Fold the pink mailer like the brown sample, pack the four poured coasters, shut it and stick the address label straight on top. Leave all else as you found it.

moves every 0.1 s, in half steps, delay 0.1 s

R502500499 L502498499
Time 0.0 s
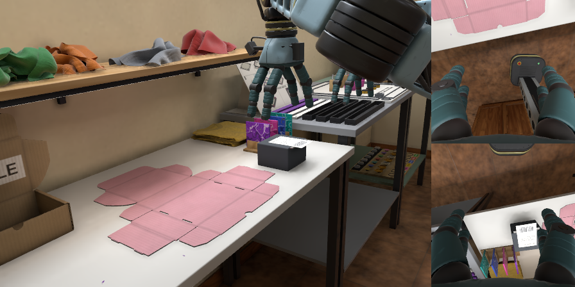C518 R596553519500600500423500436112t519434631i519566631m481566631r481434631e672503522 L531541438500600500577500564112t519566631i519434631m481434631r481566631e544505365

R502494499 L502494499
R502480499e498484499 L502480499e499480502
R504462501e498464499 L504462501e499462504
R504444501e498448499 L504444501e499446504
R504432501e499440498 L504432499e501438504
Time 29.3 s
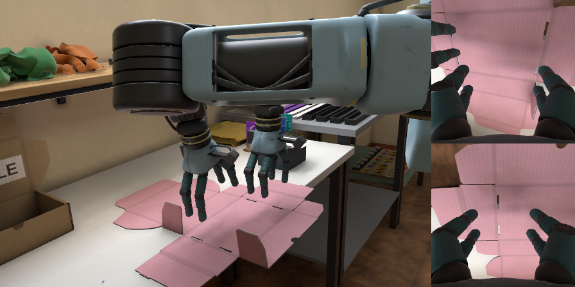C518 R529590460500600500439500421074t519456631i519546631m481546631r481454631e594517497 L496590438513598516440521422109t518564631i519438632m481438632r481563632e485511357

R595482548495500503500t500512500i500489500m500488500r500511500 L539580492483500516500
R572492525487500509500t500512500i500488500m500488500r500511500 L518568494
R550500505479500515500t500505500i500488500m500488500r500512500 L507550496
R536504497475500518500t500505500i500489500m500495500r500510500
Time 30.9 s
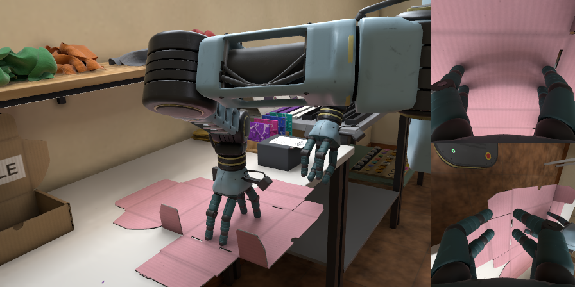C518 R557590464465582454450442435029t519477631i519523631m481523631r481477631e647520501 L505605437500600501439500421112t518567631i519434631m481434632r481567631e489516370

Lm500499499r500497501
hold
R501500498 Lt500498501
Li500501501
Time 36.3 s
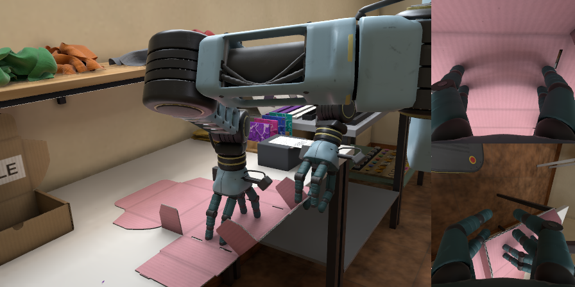C518 R546593439464581453450441437030t519477631i519523631m481523631r481471632e625523504 L505605437499600500439500421112t518566631i519434631m481434631r481566631e489515370

R474450522r500512497 Lt501496502
R495434517502500501500t500505500i500495500m500496500r500506498e515466504
R510432548510500494500r500501499 Lr500494501
R513444590518500488500t500505500i500495500m500496500
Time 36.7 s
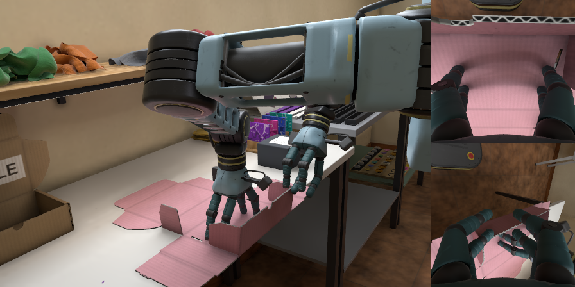C518 R541586443464581453450441437028t519477631i519522631m481522631r481478631e625520505 L505605437499600500439500421112t519566631i519434631m481434631r481566631e489515371

R498470626516498488500t500505500i500495500m500496500r500497500 Lt500497501i500505502m500503500
R474494644t500505500i500496500m500496500
R453516647m500496500
R434534642502500499500t500504499i500494498m500495499r500506499e452512500 Lm500503501r500496502
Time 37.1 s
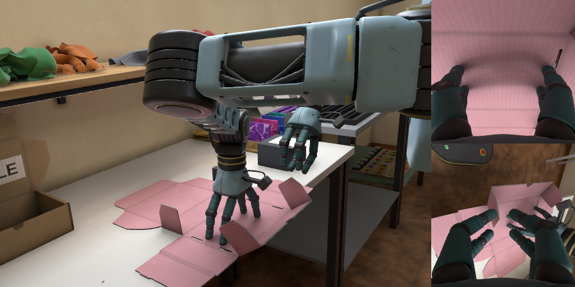C518 R542580460469586460447449432016t519484631i519516631m481517631r481476631e629515505 L505605437499600500439500421112t519566631i519434631m481434631r481565631e489516371

R418550629t500511496i500483493m500484494r500519495 Lt500496501
R405564618t500499500i500499500m500499500r500509500 Lr500496502
R397572609t500503499i500495498m500494498r500505499 Lr500496502
R399574600t500494502i500508503m500507503r500499503 Lr500497502
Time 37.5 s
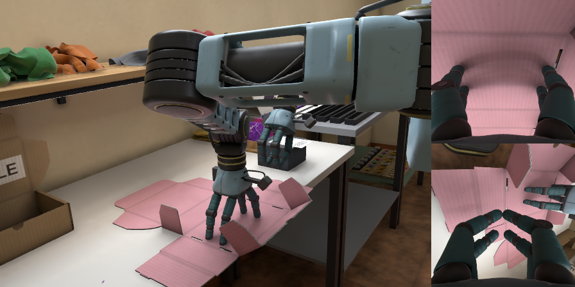C518 R530586481470586459447449432000t519492629i519506628m481507628r481487628e620518505 L505605437500600500439500421112t519566631i519434631m481434631r481565631e489515371

R425556571m500505502r500499502
Lt499496501
Lm500503502
hold
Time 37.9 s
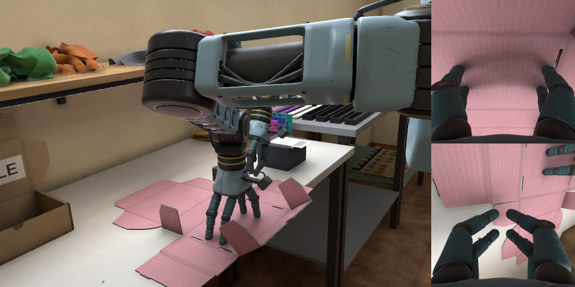C518 R517596494470586459447449432010t519486631i519513631m481513630r481486631e605525501 L505605437499600500439500421112t519566631i519434631m481434631r481566632e489515371

R498502501 Lr500497501
Lt500497501
hold
R498504499
R498524499 Lt500497502m500502501
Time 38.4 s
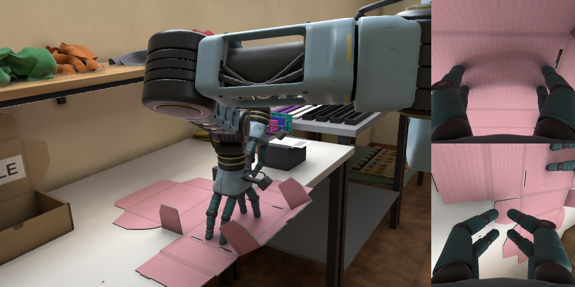C518 R516597495469586460447450432012t519486631i519514631m481514631r481486631e604526500 L505605437499600501439500421112t518566631i519434631m481434631r481565632e489515370

R496544501e478514490 Lr500498501
R492546498e476518488
R492534492
R489518487 Lt500497501r500498500
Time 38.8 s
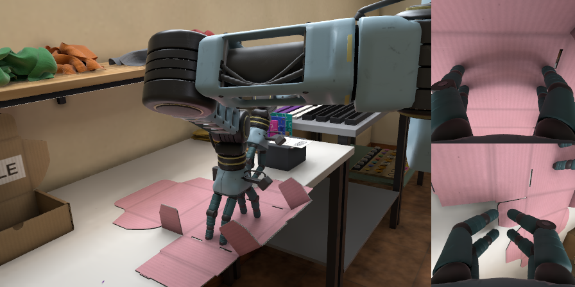C518 R516602495469586460447450432012t519486631i519514631m481514631r481486631e602527499 L505605437499600501439500421112t518566631i519434631m481434631r481566631e489515371

R486508482
R487504480
R486502482
R491494485
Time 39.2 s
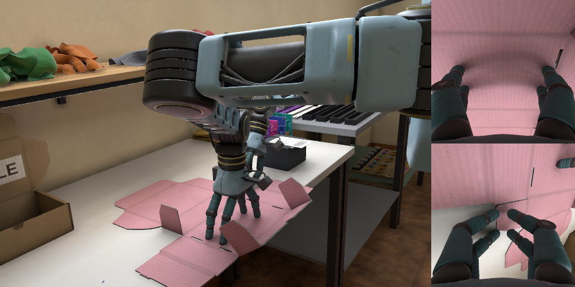C518 R514603493469587461447450432011t519487631i519514631m481514631r481487631e600528498 L505605437499600501439500421112t519566631i519434631m481434631r481566631e489515371

R493486488
R493476488 Lm500502500r500498501
R493466488t500502500
R491456485
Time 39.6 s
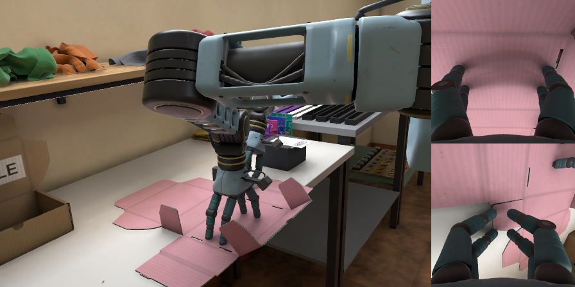C518 R513602492470587461447450431015t519483632i519514631m481514631r481483632e600528498 L505605437500600501439500421112t519566631i519434631m481434631r481566631e489515370

R488452482t500505499r500504499
R482450475t500506498r500505498 Li500504501
R476450467t500507498r500506498
R470454457t500507498r500506498 Lm500501501r500498502
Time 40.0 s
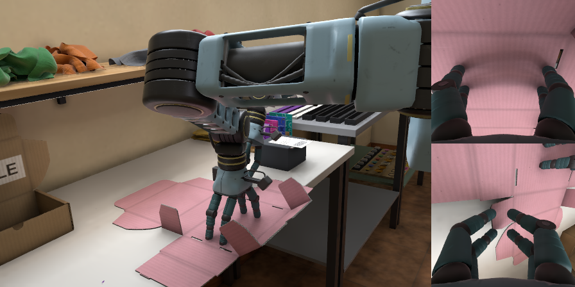C518 R512595491469587461447450431015t519483632i519514631m481514631r481483632e601524499 L505605437500600500439500421112t519567631i519435631m481435631r481566631e489515370

R464462449e471480492 Li500503502
R458476441t500504499r500503499 Lt500496502
R455490436500500500500r500501500 Lr500497501
R453506436t500499501r500499501 Lt500496501i500503501m500501500
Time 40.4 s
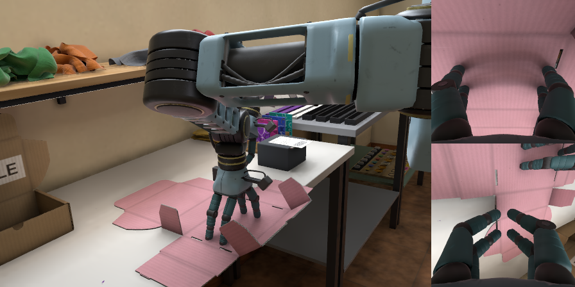C518 R507588485470587461447450431008t518490629i519514631m481514631r481490629e598521499 L505605437499600500439500421112t519566631i519434631m481434631r481566632e489515370

R454522438t500497502r500497502 L501514496
R459536444t500495502r500495502
R465550452t500493503r500493503
R473560462t500491503r500490503
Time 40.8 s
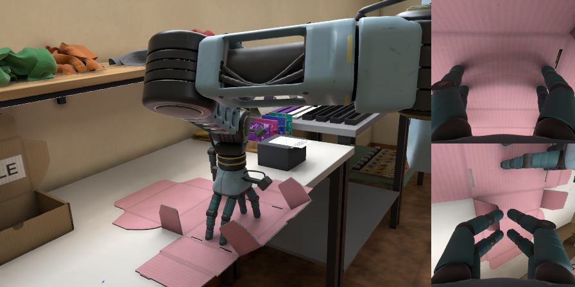C518 R500589475470587461447450431004t519493629i519514631m481514631r481493628e591522495 L505605437499600500439500421112t519565631i519434631m481434631r481565632e489516371

R482564475t500490504r500490504 Lr500499500
R488548482t500494502r500497501
R496526493 Lm500501501
R507480506r500501499e508486508
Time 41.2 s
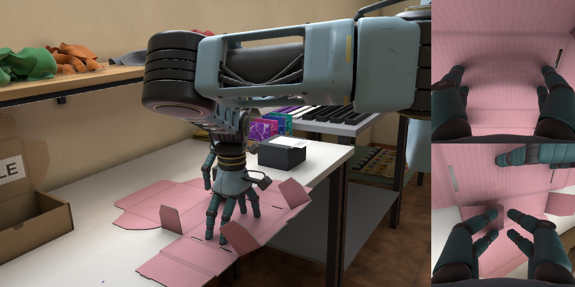C518 R496598470470587460447450431013t519484632i519514631m481514631r481485632e586527490 L505605437499600500439500421112t519566631i519434631m481434631r481566631e489515371

R514432518502500499500t500493499i500506500m500506500r500496499e515454523 Lt500497501
R516400525520500489500t500491499i500507500m500507500r500494499 Lm500502501e501502502
R516396527540502482500r500494500
R516422533561506487500t500500499 Lt500497502i500504502
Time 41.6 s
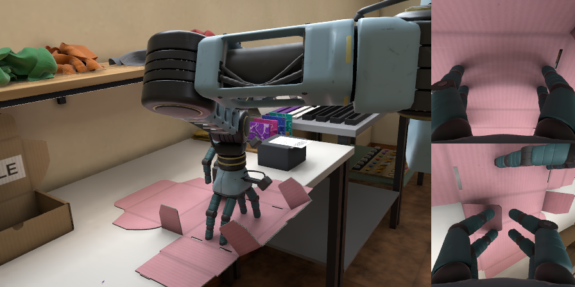C518 R498592472471588463446453430023t519478632i519518631m481517631r481482631e587522493 L505605437499600500439500421112t519566631i519434631m481434631r481566631e489515370

R520458542575510499500
R522486549584512510500t500504500 Lt500497502
R522502551583512516500t500502500
R508524541560508514500 Li500504501r500499501
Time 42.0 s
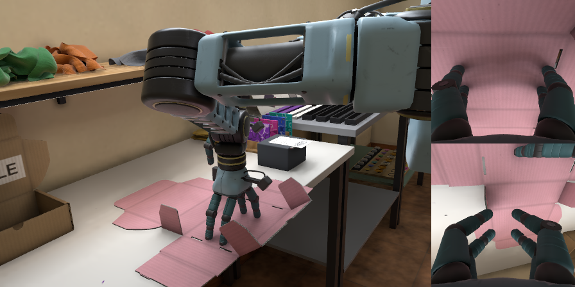C518 R501583479473596498441482421027t519478631i519521631m481521631r481479631e587507493 L505605437500600500439500421112t519566631i519434631m481434631r481566631e489515371

R491544533535504509500t500505500i500495500m500496500r500505500
R484554523
R483552516t500505500m500496500r500505500 Lt500497501
R488536507t500505500i500495500m500496500r500505500
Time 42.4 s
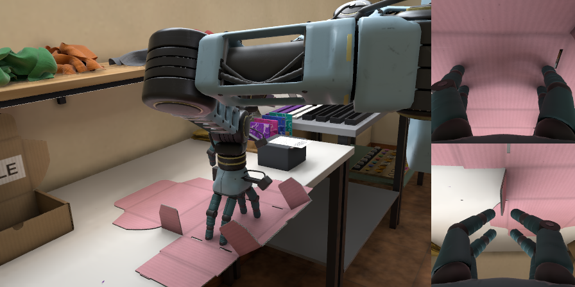C518 R500588486468592524439500421020t519482631i519518631m481518631r481482631e585505491 L505605437500600500439500421112t519566631i519434631m481434631r481566631e489515371

R491520502t500505500i500496500m500496500r500505500
R492510498t500505500i500495500m500496500r500505500
R495506497t500505500i500495500m500496500r500505500
Rt500505500i500495500m500496500r500505500
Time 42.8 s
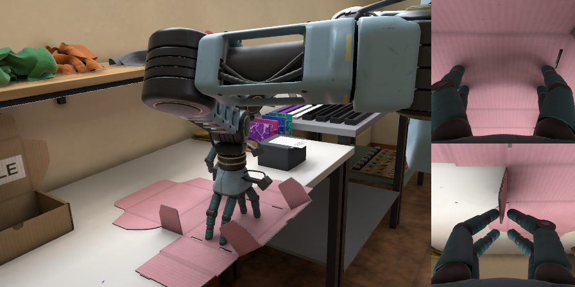C518 R499593487468591525439500421009t519488631i519513631m481514631r481487631e583508490 L505605437499600500439500421112t519566631i519434631m481434631r481566631e489515371

Rt500505500i500495500m500496500r500505500
Rt500505500i500495500m500496500r500505500 Lt500497500r500498500
Rt500501500i500501500m500496500r500505500
Ri500501500m500496501r500503500
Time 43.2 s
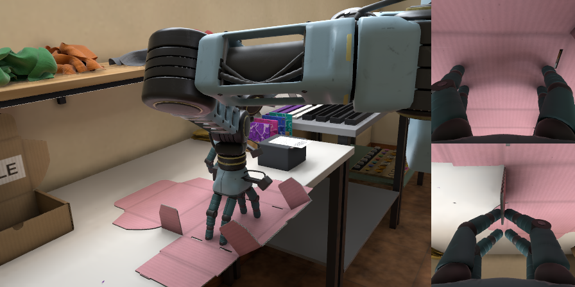C518 R498593486468591525439500421000t519492632i519509631m481510631r481493631e582509490 L505605437499600500439500421112t519566631i519434631m481434631r481566631e489515371

Rt500503499i500497499m500499500r500501500
Rt500512495i500482492m500486493r500515492 Li500503502
Rt500520489i500470482m500473483r500528482 Lt500497502
Rt500525483i500463472m500466474r500535472
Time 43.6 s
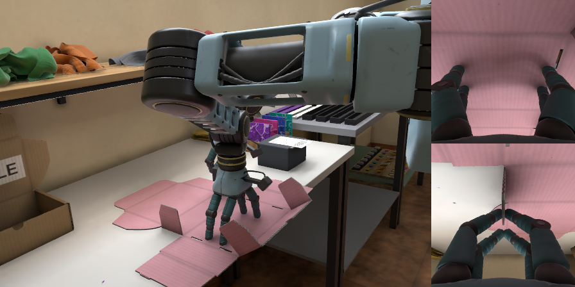C518 R498593486468591525439500421000t519494631i519508631m481507631r481496631e582509490 L505605437500600501439500421112t519566630i519434631m481434631r481566631e489515371

R500500500i500464473r500534473
Rt500524484i500464473
Rt500524485 Li500504501r500499501
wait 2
R508492494501500502500
R516484488505502505500
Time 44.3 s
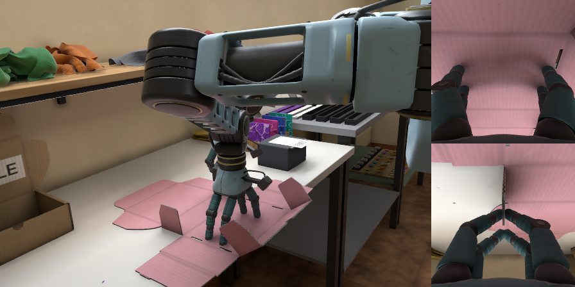C518 R498593486468591525439500421000t519495630i519508631m481506630r481497630e582509490 L505605437500600500439500421112t519566631i519434631m481434631r481566631e489515371

R526476478506502508500e513470507
R535472470508504510500 Lt499497501i500503501
R543474462509506513500 Lr500498501
R549478457511508513500
